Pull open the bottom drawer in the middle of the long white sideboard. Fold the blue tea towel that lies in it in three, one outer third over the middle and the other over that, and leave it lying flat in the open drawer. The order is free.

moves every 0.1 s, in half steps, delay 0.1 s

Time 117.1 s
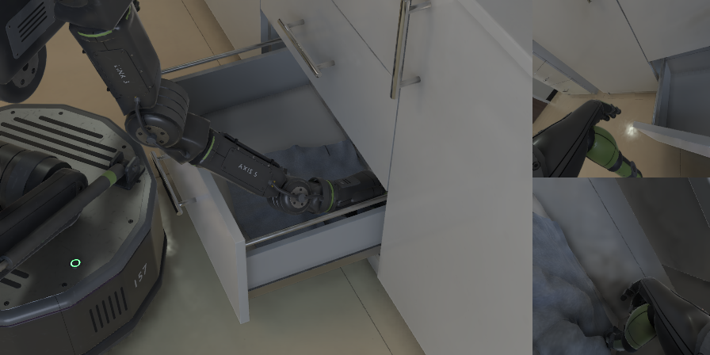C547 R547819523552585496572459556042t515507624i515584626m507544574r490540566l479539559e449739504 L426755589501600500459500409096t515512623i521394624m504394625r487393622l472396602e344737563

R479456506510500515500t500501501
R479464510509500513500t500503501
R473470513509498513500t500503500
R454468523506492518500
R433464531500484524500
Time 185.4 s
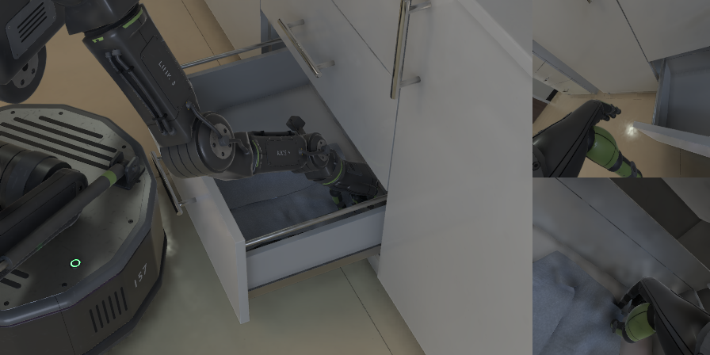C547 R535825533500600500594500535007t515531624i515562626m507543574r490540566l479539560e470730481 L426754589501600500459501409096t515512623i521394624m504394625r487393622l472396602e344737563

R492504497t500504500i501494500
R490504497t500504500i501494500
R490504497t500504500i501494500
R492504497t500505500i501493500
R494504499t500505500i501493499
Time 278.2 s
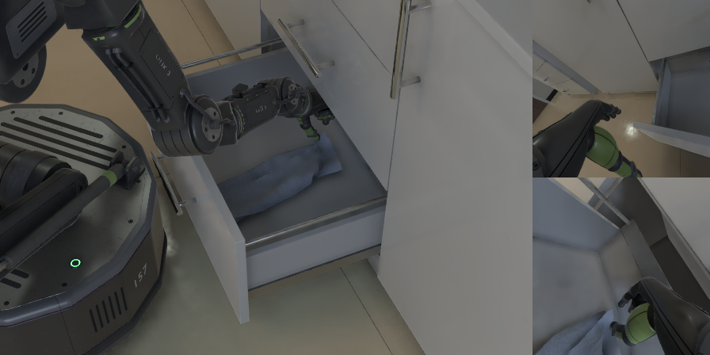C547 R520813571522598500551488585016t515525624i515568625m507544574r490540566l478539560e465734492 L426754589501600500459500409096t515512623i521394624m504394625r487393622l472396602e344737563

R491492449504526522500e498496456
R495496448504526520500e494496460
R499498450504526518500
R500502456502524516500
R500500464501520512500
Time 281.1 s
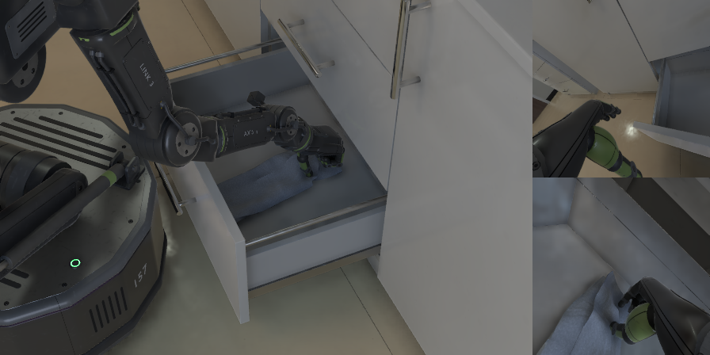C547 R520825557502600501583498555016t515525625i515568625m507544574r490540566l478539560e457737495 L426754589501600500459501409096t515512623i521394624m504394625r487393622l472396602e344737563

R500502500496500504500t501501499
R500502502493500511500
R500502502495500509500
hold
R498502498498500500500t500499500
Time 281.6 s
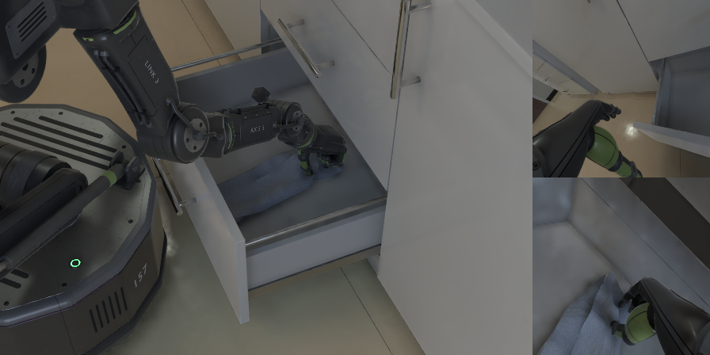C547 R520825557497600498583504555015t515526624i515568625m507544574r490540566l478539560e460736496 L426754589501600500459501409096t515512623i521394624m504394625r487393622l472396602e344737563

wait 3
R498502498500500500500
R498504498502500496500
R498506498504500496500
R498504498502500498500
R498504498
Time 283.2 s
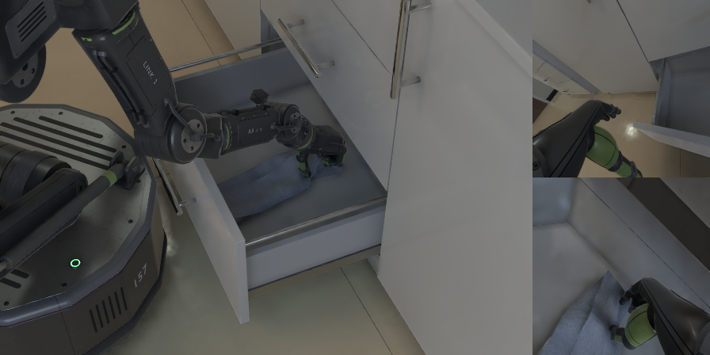C547 R521825558500600499584501555029t514517624i515577625m507544574r490540566l478539560e459736496 L426754589501600500459501409096t515512623i521394624m504394625r487393622l472396602e344737563

R502506504t500491500
R500506504t501493500
R500504502
R500504504t501504500i500498500
Rt501512499i501490500m500500498r500500498l501500498
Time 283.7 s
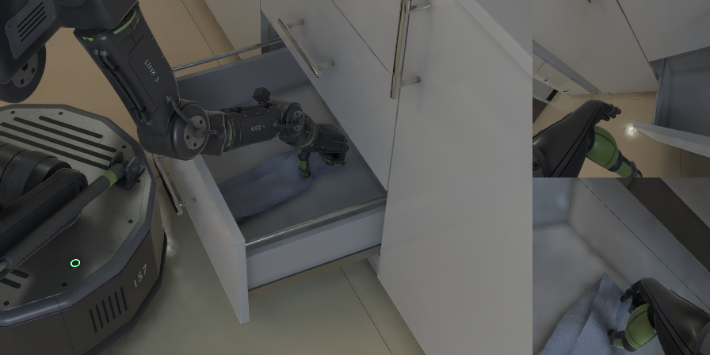C547 R522825559500600499584501555035t514512624i515580625m507544574r490540566l478539560e460736498 L426754589501600500459501409096t515512623i521394624m504394625r487393622l472396602e344737563

Rt502519498i502484499m500500497r500500497
Rt502518497i502484498m500500497l501500497
Rt501510499i501490499m500500497r500500497
Ri500497500m500500497r500500497l501500497
Rt499499501i499501501m500500497
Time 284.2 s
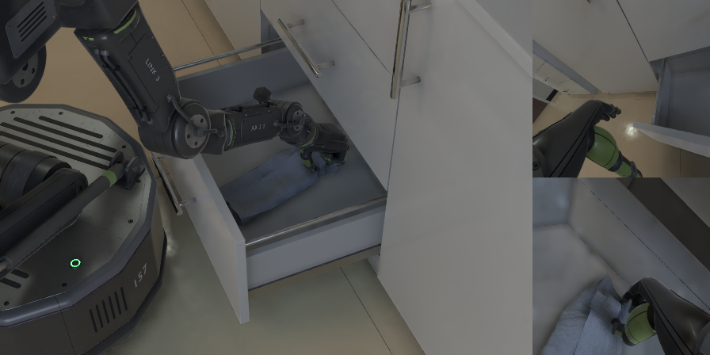C547 R522825559500600499584501555009t516531622i516565624m507544569r490540562l479539556e460736498 L426754589501600500460500409096t515512623i521394624m504394625r487393622l472396602e344737563

Rt499498501i499502501m500500497r500500497l500500498
Rr500501499l500501499
R500502498t499498501m500500501l500501500
R502502500m500500502r500501502l500500501
Rt500498501i500503501m500500503l500500502
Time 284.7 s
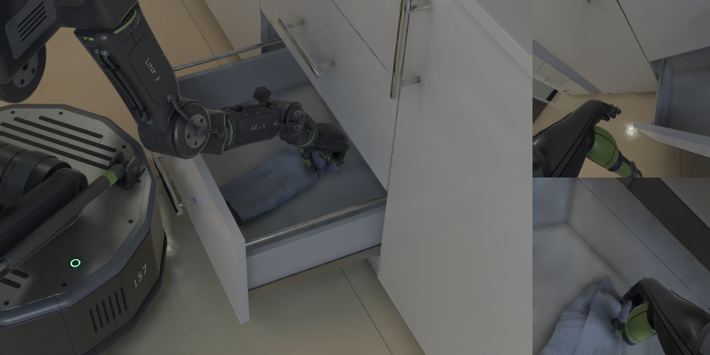C547 R522825559500600499584501555010t515529623i516565624m507544567r490541560l479540554e461736498 L426754589501600500460501409096t515512623i521394624m504394625r487393622l472396602e344737563

R502500500m500500503r500500503l500499502
R502500502l500500502
R502500502m500500502r500499502
Rm499500502l500500501
Rr500500501l500500501
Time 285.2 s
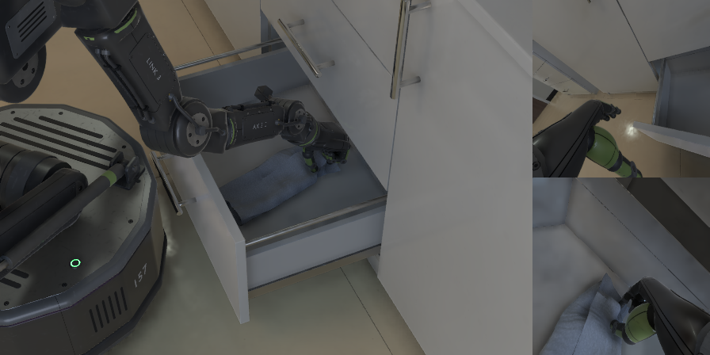C547 R522825560499600499584501555013t515527624i516566625m506544572r490540564l478540557e461736499 L426754589501600500459500409096t515512623i521394624m504394625r487393622l472396602e344737563

hold
Rm500500501r500500501
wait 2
R500488500l501499501
R500476500t500499500m500500501r500500501
R502470500t499497500i499502500
R500470498m500500502l500500501
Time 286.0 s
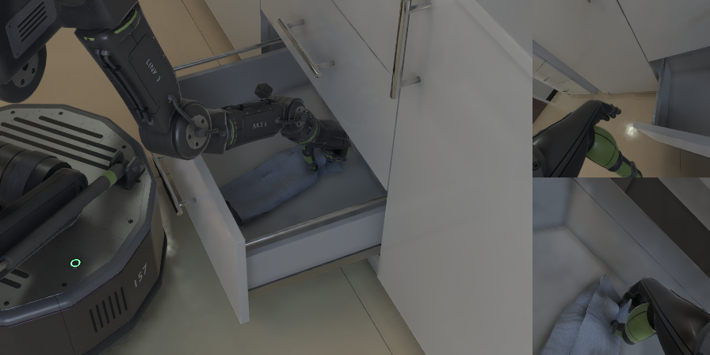C547 R522822560499600499583501555014t515527624i516568625m506543573r491540565l479539559e460736496 L426754589501600500459500409096t515512623i521394624m504394625r487393622l472396602e344737563

R499470494502494498500t500498500m500500501
R497470486504490496500
R496472484505488493500
R494478484505486493500
R497486490504490496500
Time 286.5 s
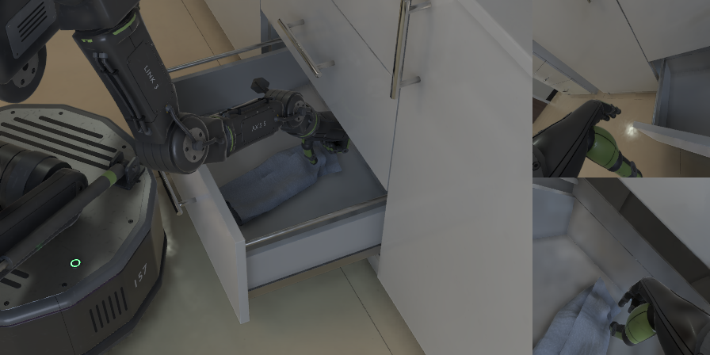C547 R522814557503600502579496561017t515525624i515570625m506543574r491540565l479539560e461735486 L426754589501600500459500409096t515512623i521394624m504394625r487393622l472396602e344737563

R498496496
hold
hold
R502500504497490494500t500505500i500496500
R507502507497482488500
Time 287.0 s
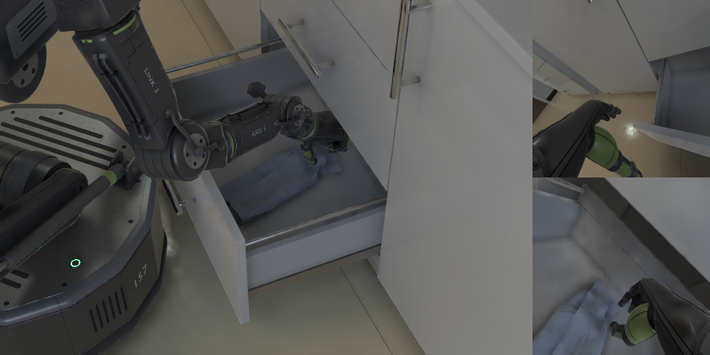C547 R522814556506600503575494565016t515525624i515569625m506543574r491540565l479539560e461734484 L426754589501600500460500409096t515512623i521394624m504394625r487393622l472396602e344737563

R509504509496476484500
R509506509494472480500t500504500i500496500
R509508509494470480500t500503500i500496500
R509508511494470480500t500503500i500496500
R511506511494472480500t500504500i500496500
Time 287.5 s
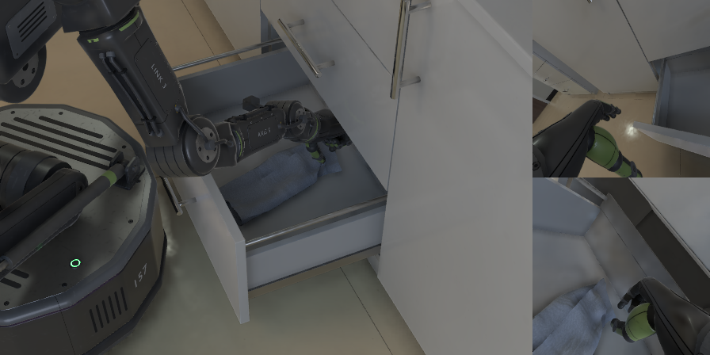C547 R525816559522598502555487583006t515532624i515563625m506543574r491540565l479539560e467732485 L426754589501600500459500409096t515512623i521394624m504394625r487393622l472396602e344737563

R509506511494472480500i500496500
R509504509494474482500t499504500i500496500
R507504507497480486500t500504500i501496500
R502502504497488492500t500504500i501495500
Rt500504500
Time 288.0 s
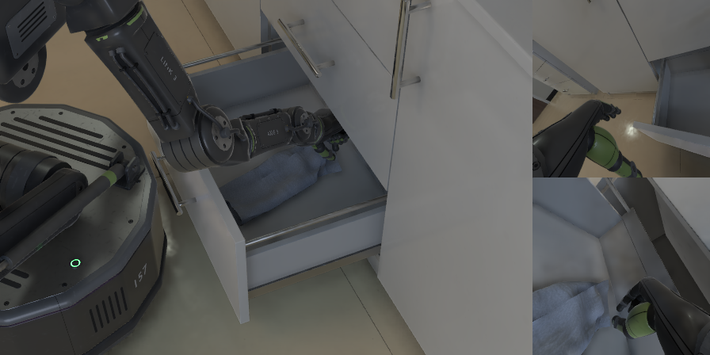C547 R528817561534594503536484592000t515537624i516558625m506543574r491540565l479539560e471731486 L426754589501600500459500409096t515512623i521394624m504394625r487393622l472396602e344737563

Rt500504500i500495500
Rt500504500i500495500
Rt500501500i500498500
Rt500508497i501492497m500500499r499500499l500500499
R500500500t501516495i503484494m500500497r499500497l500500497
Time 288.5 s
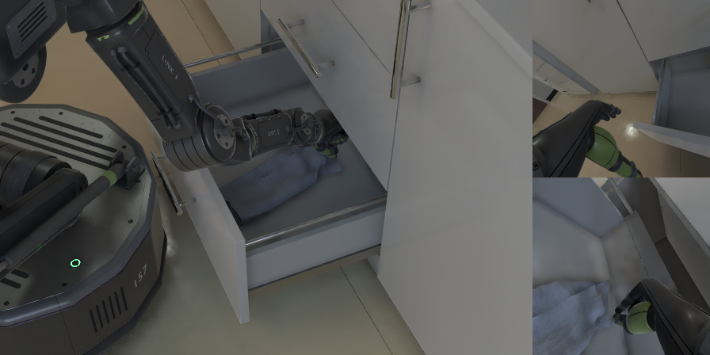C547 R528817561534594503535484593000t515540625i516552626m506543574r491540565l479539560e471731486 L426754589501600500459500409096t515512623i521394624m504394625r487393622l472396602e344737563

R500510500t500511497i501492497r500500497l501500497
R500520500t500504499i500501500m500500497r500500497
R498524500t500503499i499502500m500500499r500501500l500501500
R498524500t501506498i501496498r500501500l500501500
R496522502m500500499r500501499l500501499
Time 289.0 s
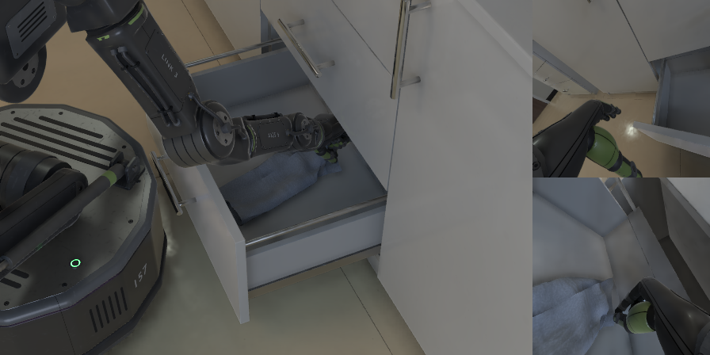C547 R528822561534594503535484593000t514541624i516553626m506543571r490541563l479540557e470732491 L426754589501600500459500409096t515512623i521394624m504394625r487393622l472396602e344737563

R496518500m500500498
R498510498i501495499
Rt501513497i502487496r500500499l500500499
Rt502520493i503480492m500501498r500501498l500500498
Rt503521492i504479490m500500497r500500497
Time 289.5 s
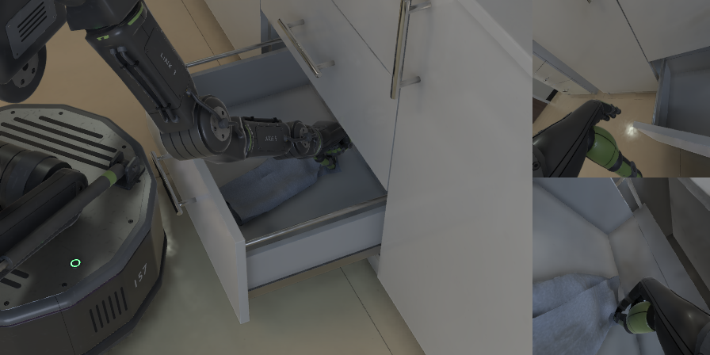C547 R527825561534594503535484592000t514543625i517552626m506543569r490541561l479540555e469732493 L426754589501600500459500409096t515512623i521394624m504394625r487393622l472396602e344737563

Rt503521492l500501498
Ri503479491m500500497r500501497l500501498
R500500502l500501498
R500502502m500501498l500501498
Rm500501498r499501498
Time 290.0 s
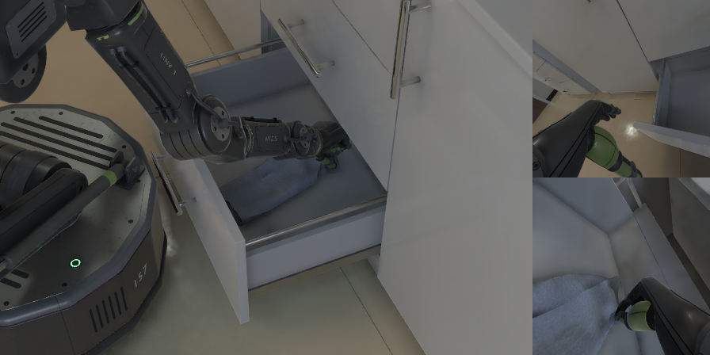C547 R527825561534594503535484592000t512543625i517551625m506544565r490542557l478541552e469732494 L426754589501600500459500409096t515512623i521394624m504394625r487393622l472396602e344737563

R500502498t505521492
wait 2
R500502502
R503502508500500498500
R507502513502498496500
R510502515501498494500
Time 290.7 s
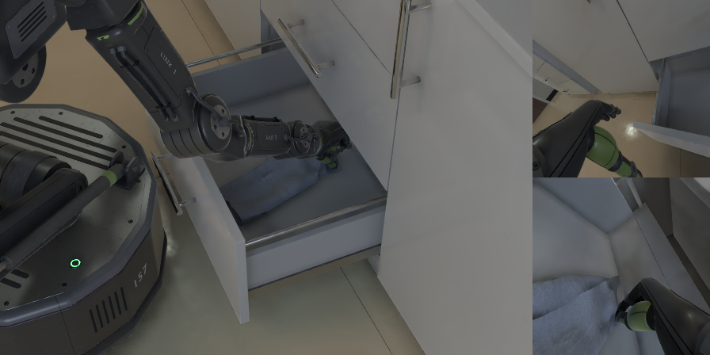C547 R528825562536593504534483593000t511543625i517550625m506545563r489543556l478542551e469733496 L426754589501600500459501409096t515512623i521394624m504394625r487393622l472396602e344737563

R510502517501498494500
R508500517501498494500
R508500517501500494500
R508500517501500494500
R507500513
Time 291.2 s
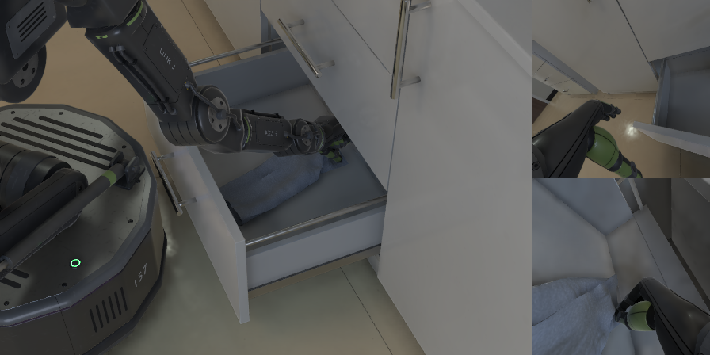C547 R530825567541591506532480593000t511543625i518550625m506545563r489543556l478542551e468733503 L426754589501600500460500409096t515512623i521394624m504394625r487393622l472396602e344737563

R505500506500498498500
hold
R500500500
hold
R500500502502502498500
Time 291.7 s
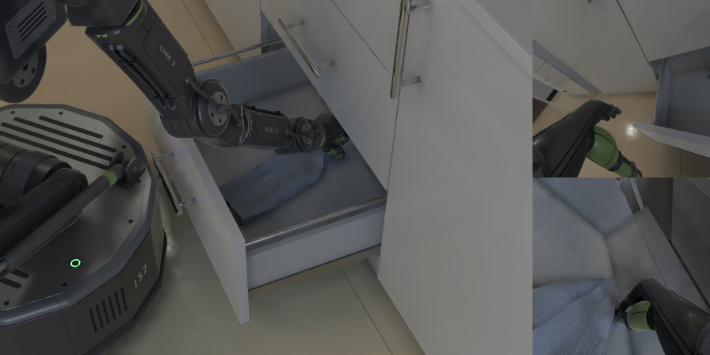C547 R531825568541591506531480593000t511543625i518550625m506545563r489543556l478542551e468733504 L426754589501600500459500409096t515512623i521394624m504394625r487393622l472396602e344737563

R501500508504502496500
R499502514503502494500
R500502518503502492500
R498500518503502492500
R498500516503502492500
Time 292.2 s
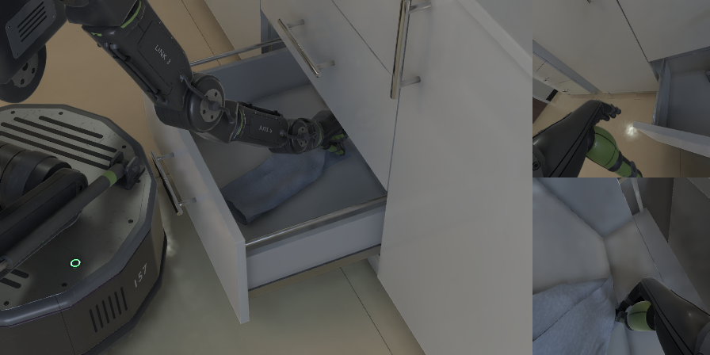C547 R531825572547588509531474591000t511543625i518550625m506545563r489543556l478542551e465733511 L426754589501600500460500409096t515512623i521394624m504394625r487393622l472396602e344737563

R497500514503502494500
R499500508502500496500
hold
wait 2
Rt505514495i502487494m500500502r500500502l501499501
Rt505498499i499505500m500499506r501497503l501497503
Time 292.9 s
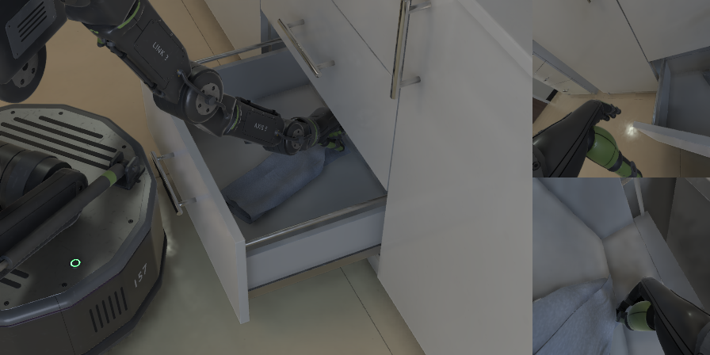C547 R531825573550586510531472591000t511543625i518550625m506545563r490543556l478542551e465732515 L426754589501600500460500409096t515512623i521394624m504394625r487393622l472396602e344737563

Rt504486499i498516500m500497509r500498508l501498507
R500500500t503484500i497520501m500499508r500499505l500499504
Rt503478500i497517499m500500506r500500503l500500503
Rt503480501i499508500m500500502r500500502l500500502
Rt503481501i499500500m500500502
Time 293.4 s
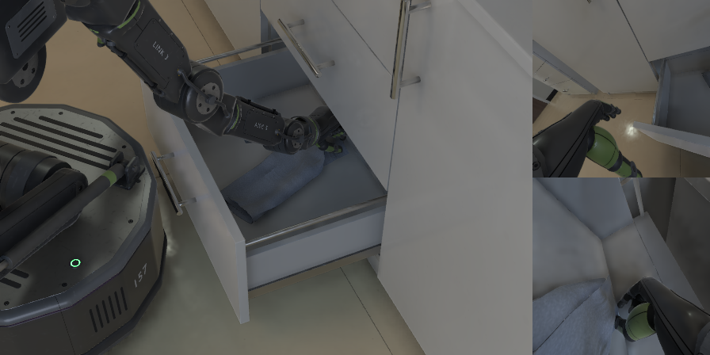C547 R531825574550586510530472591010t513532623i515570625m506543573r490541562l478540557e465732515 L426754589501600500460500409096t515512623i521394624m504394625r487393622l472396602e344737563

Rt504484501i500498500r500500502
R497500494r500500502l501500501
R495496492t505488502l501500501
R495490492t505491502
R496486496t505495502
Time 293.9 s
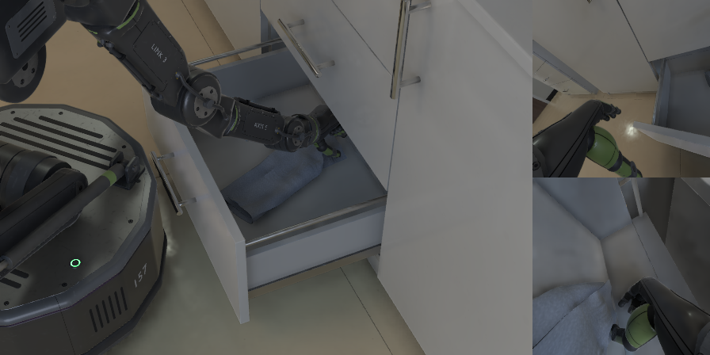C547 R531823573550586509531473591024t515517624i515569625m506543575r490541565l479539559e463734511 L426755589501600500459500409096t515512623i521394624m504394625r487393622l472396602e344737563

R498482496500502502500t504499502
R496476496502502504500t501504501
R495470494502504504500t497508500
R493470495502504504500t497509499
R494478497t497506499
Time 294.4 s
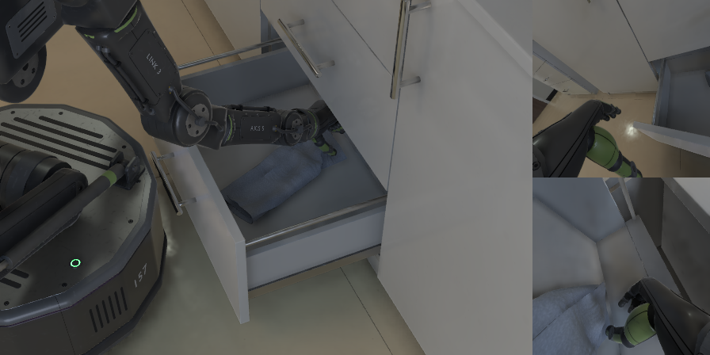C547 R530818572547588509534473590021t517520625i515569625m506543575r490541566l479539559e459736502 L426754589501600500459500409096t515512623i521394624m504394625r487393622l472396602e344737563

hold
Rt499501500
hold
R500498500t500501500
R491490491503506508500
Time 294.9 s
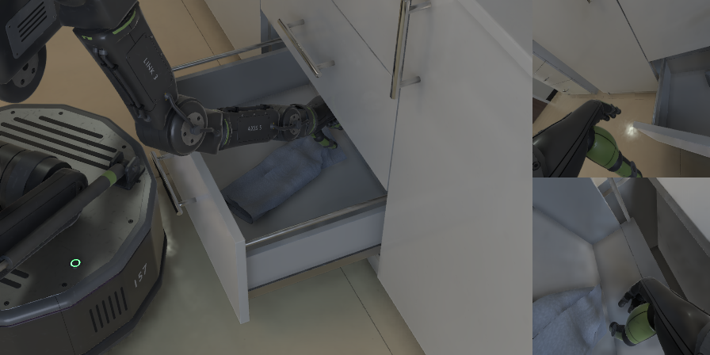C547 R529816572547588509534472590017t515524624i515569625m506543575r490541566l479539559e459736501 L426754589501600500460500409096t515512623i521394624m504394625r487393622l472396602e344737563

R478478478506512516500
R465470467508514519500
R460468460506516523500
R453470450503518528500
R448470441501518530500
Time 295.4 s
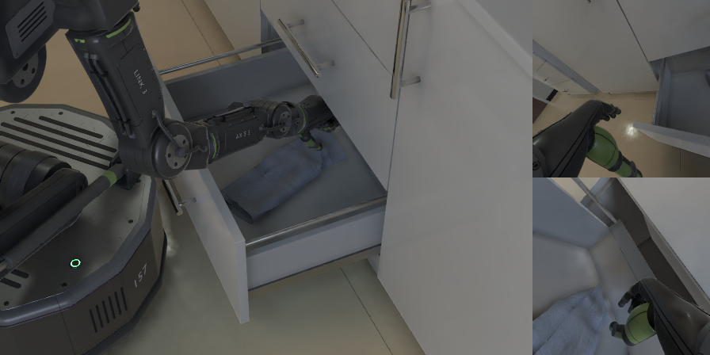C547 R520809563531595508551476583016t515525624i515569625m506543575r490541566l479539559e452737485 L426754589501600500459500409096t515512623i521394624m504394625r487393622l472396602e344737563

R447472435501518530500
R451470434501518530500
R460472442501518526500
R473476450500516520500
R485484471499512512500
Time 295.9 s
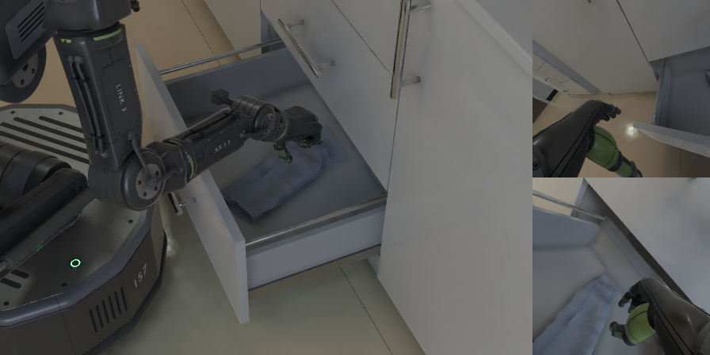C547 R507802546507600506569491572016t515525624i515569625m506543575r490541566l479539559e444734469 L426754589501600500459501409096t515512623i521394624m504394625r487393622l472396602e344737563

R495494488
hold
hold
R509498487
R515498468
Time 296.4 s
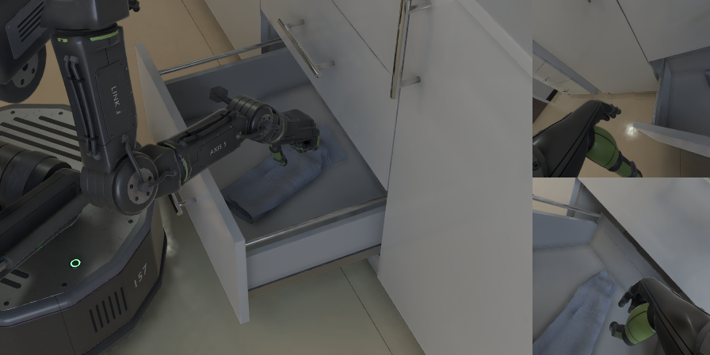C547 R508802543506600506570492571016t515525624i515569625m506543575r490541566l479539559e443733467 L426754589501600500459500409096t515512623i521394624m504394625r487393622l472396602e344737563

R520498456
R521498452
R522498456
R517498464
R508498479
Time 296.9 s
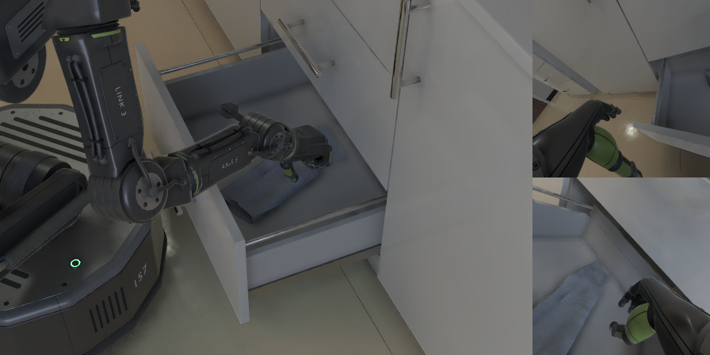C547 R513801532506600506570492571016t515525624i515569625m506543575r490541566l479539559e448728458 L426754589501600500459501409096t515512623i521394624m504394625r487393622l472396602e344737563

hold
hold
hold
R493504513500488500500
R486512525500476498500
R483514534498468498500
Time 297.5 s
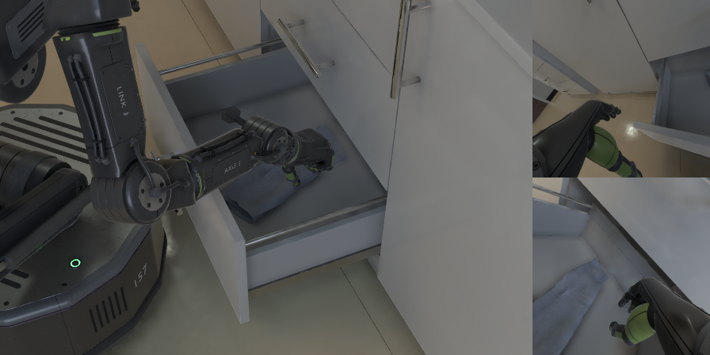C547 R512802533506600506566491575016t515525624i515569625m506543575r490541566l479539559e453726457 L426754589501600500460501409096t515512623i521394624m504394625r487393622l472396602e344737563

R479516536498464498500
R479516536498464498500
R479516536498464498500
R479516536498464500500
R479516534498464500500
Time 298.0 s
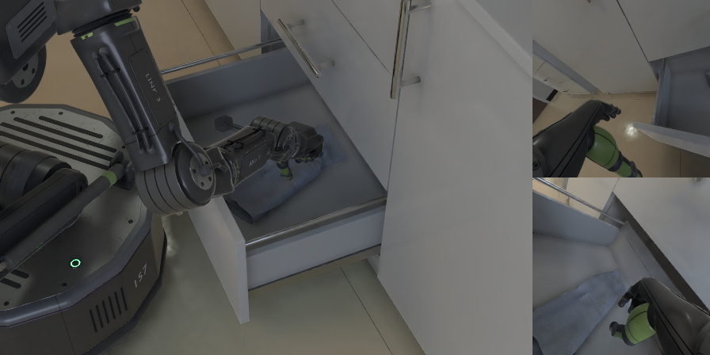C547 R506807544505600506535492593016t515525624i515569625m506543575r490541566l479539559e471721460 L426754589501600500459501409096t515512623i521394624m504394625r487393622l472396602e344737563

R479518532500464498500
R481518530500464498500
R484514524500470500500
R491512515500478500500
R487512513500482500500
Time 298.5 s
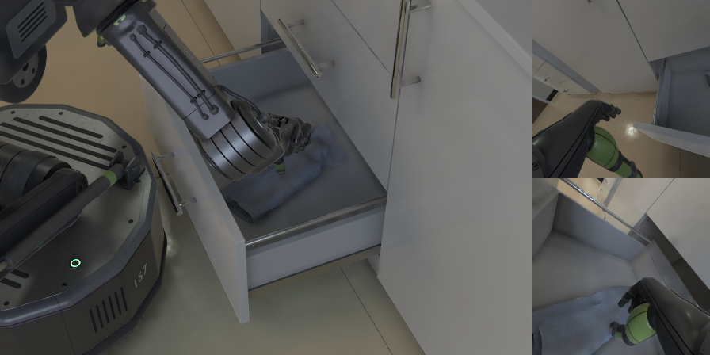C547 R502812550505600507509492599016t515525624i515569625m506543575r490541566l479539559e491712473 L426754589501600500460501409096t515512623i521394624m504394625r487393622l472396602e344737563

R489510511498484500500
R489510511498482500500
R493512509498480500500
R493514511498478498500
R491514511498476498500
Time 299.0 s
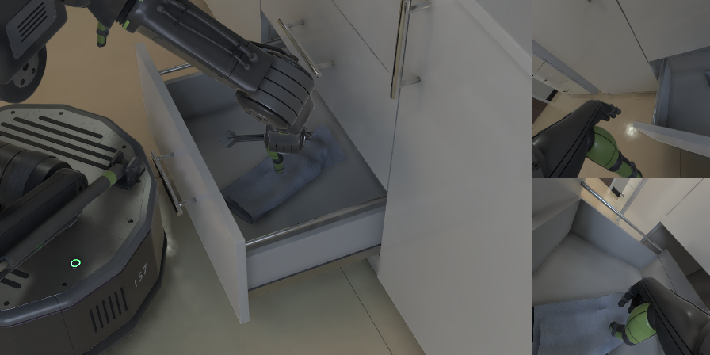C547 R501815554504600508492492599016t515525624i515569625m506543575r490541566l479539559e501704490 L426754589501600500460500409096t515512623i521394624m504394625r487393622l472396602e344737563

R487516513500474500500
R491512511500480500500
hold
R498500500
hold
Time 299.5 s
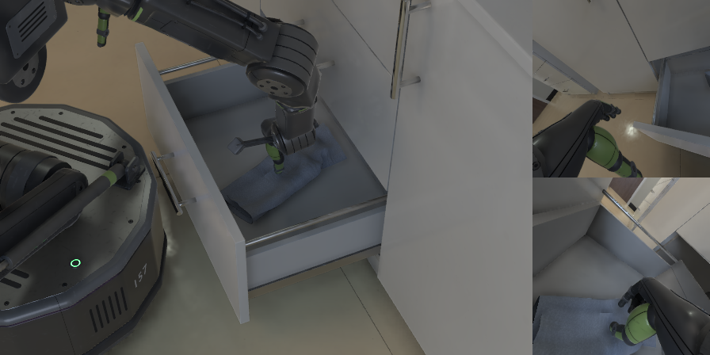C547 R499818556503600509477492597016t515525624i515569625m506543575r490541566l479539559e502704499 L426754589501600500459500409096t515512623i521394624m504394625r487393622l472396602e344737563

hold
R494506501498496498500
R488516503494492499500
R486522505494490499500
R490522503494492499500
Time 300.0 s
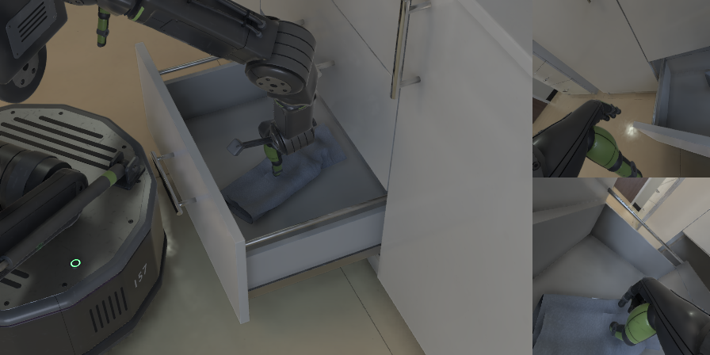C547 R497821557504600505471496596016t515525624i515569625m506543575r490541566l479539559e501705503 L426755589501600500460500409096t515512623i521394624m504394625r487393622l472396602e344737563

R494520501496496498500
R496516500
R498510500
hold
hold
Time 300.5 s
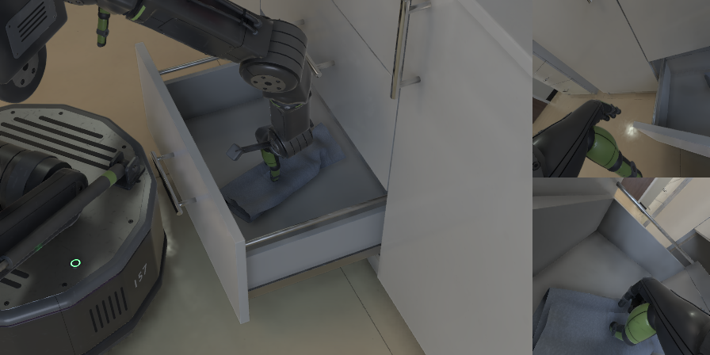C547 R497824557504600504470497595016t515525624i515569625m506543575r490541566l479539559e499708505 L426754589501600500459500409096t515512623i521394624m504394625r487393622l472396602e344737563

hold
R500502496502498500500t500502500i500499500
R501500494t500504500i500496500
R501500492502500502500t500504500
R501502494t500504500i500496500
R501502494t500504500i500496500
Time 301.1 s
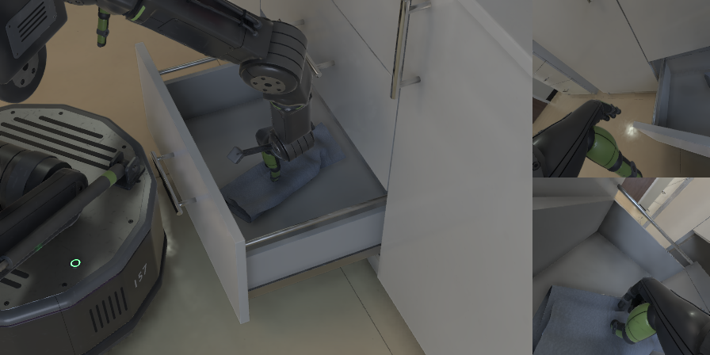C547 R497824556503600506470495595009t515530624i515565625m506543575r490541566l479539559e499708505 L426754589501600500459500409096t515512623i521394624m504394625r487393622l472396602e344737563

Ri500496500
R502500496t500503500i500496500
R501500494t500503500i500496500
R501502494t500503500i500495500
R502500496t500503500i501495500
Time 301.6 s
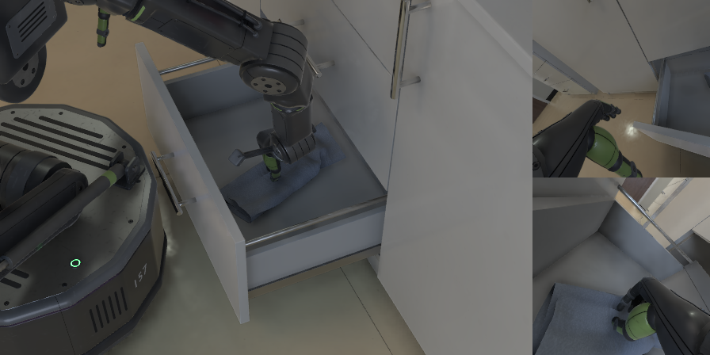C547 R498824555503600506470495595001t515535624i516559626m506543575r490541566l479539559e499708504 L426754589501600500460500409096t515512623i521394624m504394625r487393622l472396602e344737563

Ri501495500
Rt500503501i501495500
Ri501495500
Rt500504500i501494499
Rt500506500i500494499
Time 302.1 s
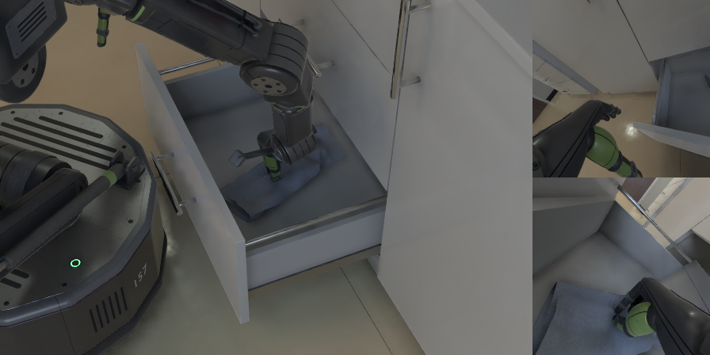C547 R498824554503600506470495595000t515538625i517552626m506543575r490541566l479539559e499708504 L426754589501600500459500409096t515512623i521394624m504394625r487393622l472396602e344737563

Rt500506500i500494499
Rt500507500
Ri500497499
Rt501510496i501492497m500500499
R498502500t502516493i503485494m500500497r500500497l500500497
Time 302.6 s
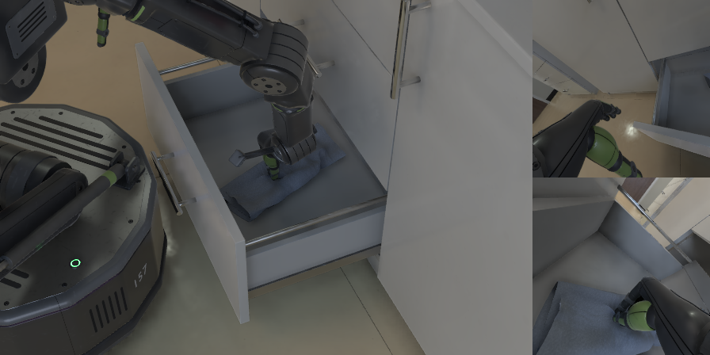C547 R498824554503600506470495595000t514541625i517551625m506543574r490541566l479539559e499707504 L426754589501600500459500409096t515512623i521394624m504394625r487393622l472396602e344737563

Rt503523491i504479491
Rt503522492m500500497r500500497l501500497
Rm500500497r500500497l501501498
Rm500500497l501501498
Rt506522492i503481491m500500497r500500497l500500498
R500498500m500500497r500500497l500500498
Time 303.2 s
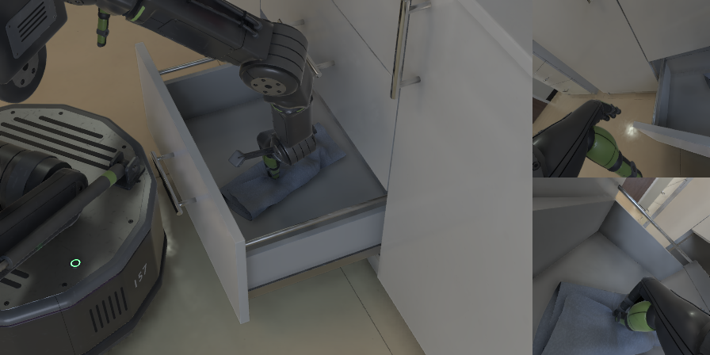C547 R498824554503600506470495595000t511542625i517549625m506543569r490541560l479540555e499708504 L426754589501600500460500409096t515512623i521394624m504394625r487393622l472396602e344737563

R500494500m500500497l500500498
R500488500m500500497r500501497l500501498
R498486502m500500497l500501498
R500488502
Rm500501498r500501499l500501499
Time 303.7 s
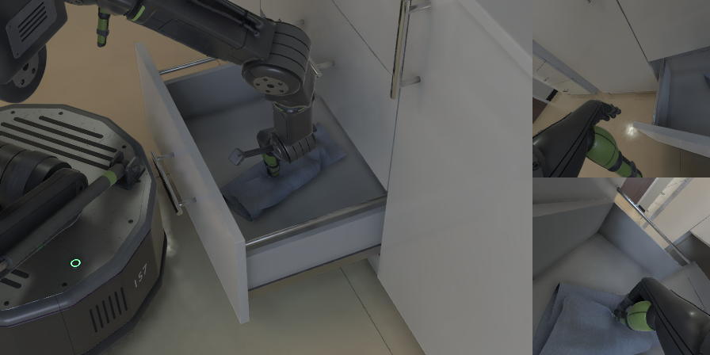C547 R498822554503600506470495595000t510543625i518549625m506543565r490541557l478541552e500706502 L426754589501600500459500409096t515512623i521394624m504394625r487393622l472396602e344737563

hold
R498498500r499501499
Rm500501499r499501499
R500494500t506518493i502483492r500501500
R502482500t505505498i500497498m500499503r500499502l501498502
R506474503500504500500t505487500i498514501m500499508r500498507l501498506
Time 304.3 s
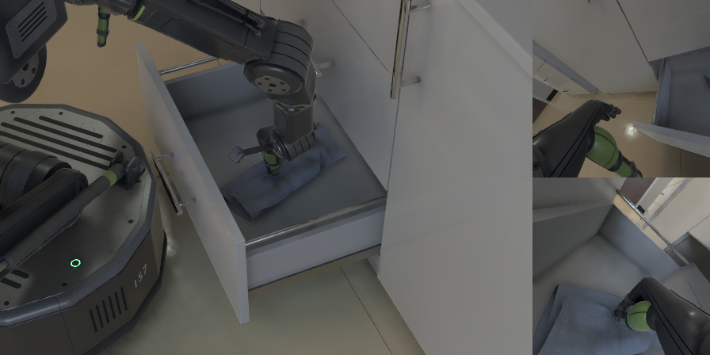C547 R498820555503600506470495595000t511542625i518551625m506544565r490542557l478541552e501705501 L426754589501600500459500409096t515512623i521394624m504394625r487393622l472396602e344737563

R513472509498514498500t505486499i497520500m500500508r500497507
R516474515498522498500t503482500m500500506r500499507l500499504
R519478514498524500500r500500504
R515484511500518500500m500500502r500500502l500500502
Rm500500502r500500501
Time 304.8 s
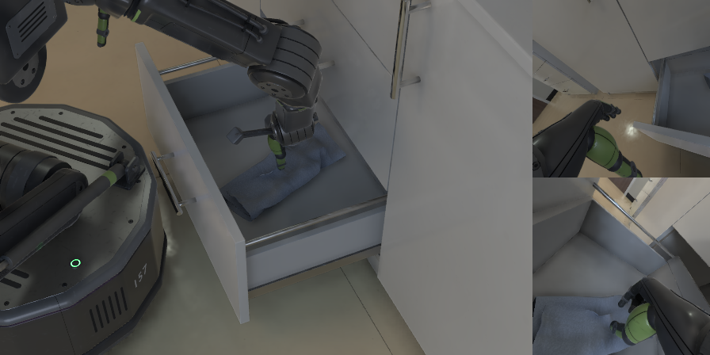C547 R502815557505600504487496599018t515524624i515570625m506544573r490540565l478539558e503703495 L426754589501600500459500409096t515512623i521394624m504394625r487393622l472396602e344737563

R500496502500502500500r500500501
R500498500l500500501
hold
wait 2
R490508497498492498500
R479518492498484498500
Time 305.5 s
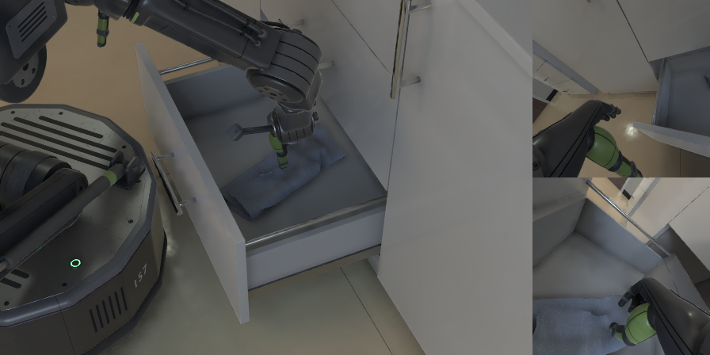C547 R502815557505600504486496599019t515523624i515570625m506544574r490540566l478539559e503703495 L426754589501600500459500409096t515512623i521394624m504394625r487393622l472396602e344737563

R475522490500478500500
R477522488498478500500
R483520494498486500500
R492518499500494500500
R498518500
